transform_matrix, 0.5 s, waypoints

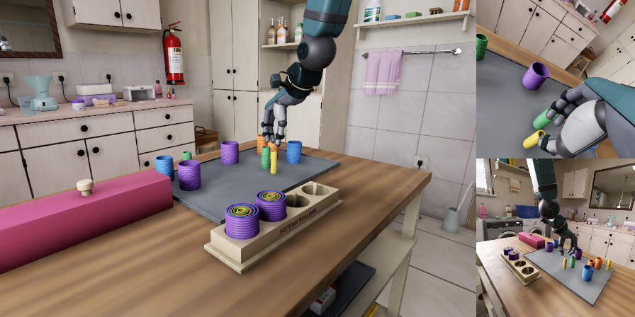R 611 -116 99, 2 8 -100, 94 -35 0, 24, tips 15 27 125, 24 66 125, 7 66 125. Camera 138 417 274, 72 -62 -30, -66 -75 -2
matrix: 0.345 0.938 0.025 0.611 0.935 -0.346 0.080 -0.116 0.084 -0.004 -0.996 0.099; gripper: 0.024; thumb: 0.015 0.027 0.125; index: 0.024 0.066 0.125; middle: 0.007 0.066 0.125

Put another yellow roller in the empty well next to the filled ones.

matrix: 0.344 0.938 0.027 0.611 0.935 -0.345 0.079 -0.117 0.083 -0.002 -0.997 0.092; thumb: 0.015 0.027 0.124
